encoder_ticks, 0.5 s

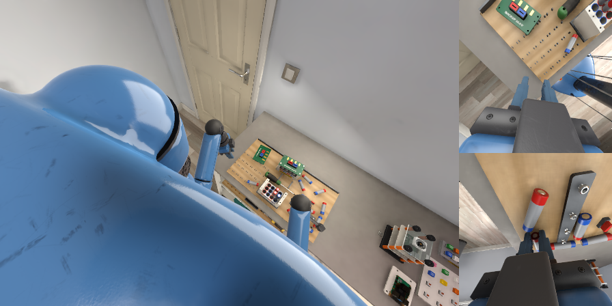R joints -23 -8 98 -24 -98 -71, 364 -191 27, 2 -42 -91, 100 5 1, 17. L joints 28 -8 124 20 -111 -72, 378 294 156, 20 -25 -95, -79 -61 0, 30. Torso joints 766. Base. Camera 79 43 874, 36 32 -88, 66 -75 0
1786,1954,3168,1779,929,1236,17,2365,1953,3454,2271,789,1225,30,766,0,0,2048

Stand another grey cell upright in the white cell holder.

1843,1895,3403,1990,959,1203,0,2365,1954,3454,2271,789,1225,30,766,0,0,2048
